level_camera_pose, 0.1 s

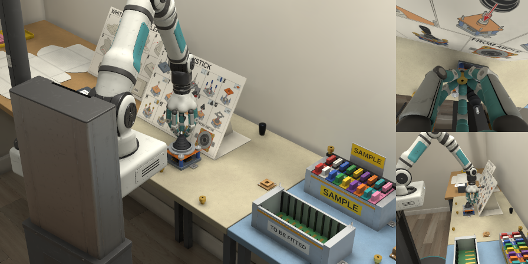R -51 1154 1905, 0 99 -10, 8 -10 -99, 19, tips 0 -17 146, 18 -4 147, 11 14 147, -9 16 148, -17 -3 147. Base. Camera 2034, 0 52 86, 100 0 0
R487788726500599490508490401019t500500500i500500500m500500500r500500500l500500500 B500500500

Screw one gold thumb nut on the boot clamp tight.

R487788726500599490546491411020t500499500i499500499m500500499r501499499l499500499
